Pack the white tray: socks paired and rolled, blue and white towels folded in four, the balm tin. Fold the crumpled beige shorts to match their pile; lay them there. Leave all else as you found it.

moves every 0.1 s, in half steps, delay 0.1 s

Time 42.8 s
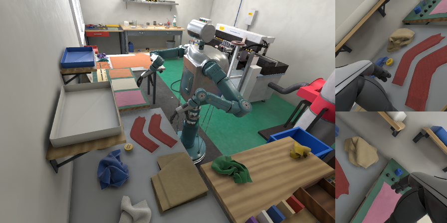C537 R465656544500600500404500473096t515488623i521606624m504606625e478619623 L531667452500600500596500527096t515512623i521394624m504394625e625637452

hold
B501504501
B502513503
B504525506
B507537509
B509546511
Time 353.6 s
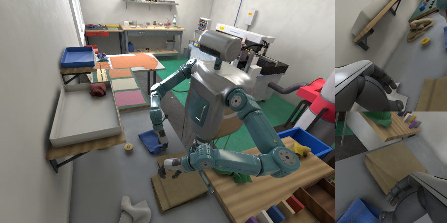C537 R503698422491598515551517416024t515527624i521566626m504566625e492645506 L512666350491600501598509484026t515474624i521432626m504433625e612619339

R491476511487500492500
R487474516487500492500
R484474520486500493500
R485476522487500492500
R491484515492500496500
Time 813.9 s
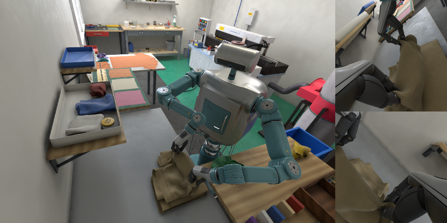C537 R527679396494600496414493450001t516533624i522549625m504550624e503631465 L545679351486599499582511444000t515462626i522448626m505449626e637647351

hold
R497498499 L497496499
R481480496499502503500 L482480495499494503500
R464460493499506503500e491470504 L465460490500488507500e482484495
R455450489498508504500e489464505 L456450488501484509500
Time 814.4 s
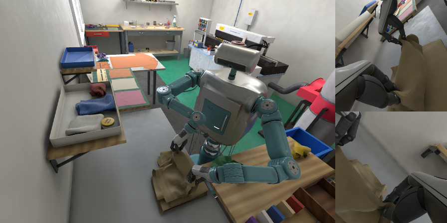C537 R523675395493600496413492452001t516533624i522549625m504550624e502628466 L541675350484599498584513447000t515462626i522448626m505449626e635645351

R455450489498506504500e490466507 L456450488502484511500
R455450489498506504500 L456450488501484512500
R455448489498508504500 L456450488499484510500
R456452488499508506500 L456452488499484510500
R456452488499506506500 L456452488501486512500
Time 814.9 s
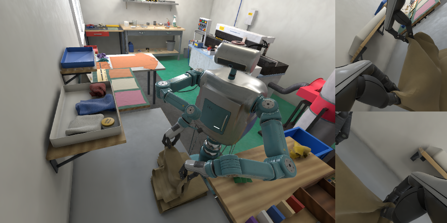C537 R511662391489599495410488458001t516533624i522549625m504550624e500620467 L529662347475597496589521460000t515462625i522448626m505449626e628641350

R457452490497504507500 L458452487502488511500
R457454490497504507500 L459454489502490511500
R457456490497502507500 L457456490503492512500
R457458490497502507500 L459458489503492512500
R457458490497502507500 L459460489503492512500m500512493
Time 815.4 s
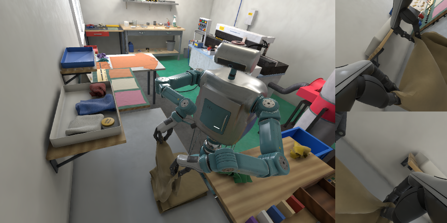C537 R499650388483598493410482461001t516534624i522549625m504550624e499614468 L517650344466594497590531469000t515462625i522448626m505449626e619638351

R459460489497502507500e497472507 L460460490503492512500
R460460490496502508500 L460462490503492512500
R463464491497504507500 L463464491501492512500
R477478494498502504500 L477478494
R493492497 L493490497499498503500
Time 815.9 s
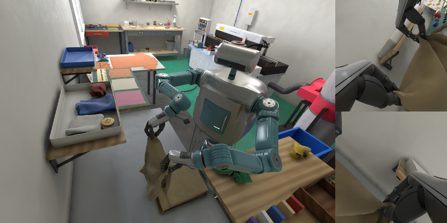C537 R489641386478597491410476464001t516534624i522549625m504550624e499608469 L507641341458591496588540475000t515461625i522448626m506448626e611635352

hold
hold
hold
L500500500
hold
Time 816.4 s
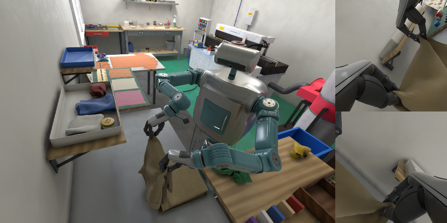C537 R489641386478597491410476464000t516534624i522549625m504550624e499608469 L507641341458590496588540475000t515461625i522448626m506448626e611635352

hold
hold
hold
hold
hold
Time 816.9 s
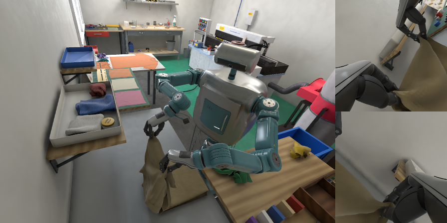C537 R489641386478597491410476464000t516534624i522549625m504550624e499608469 L507641341458590496588540475000t515461625i522448626m506448626e611635352

hold
hold
hold
hold
hold
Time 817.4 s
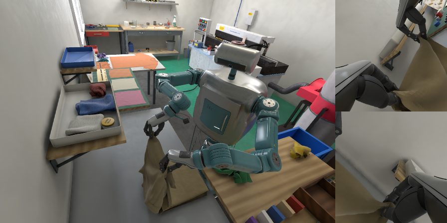C537 R489641386478597491410476464000t516534624i522549625m504550624e499608469 L507641341458590496588540475000t515461625i522448626m506448626e611635352

hold
hold
hold
hold
hold
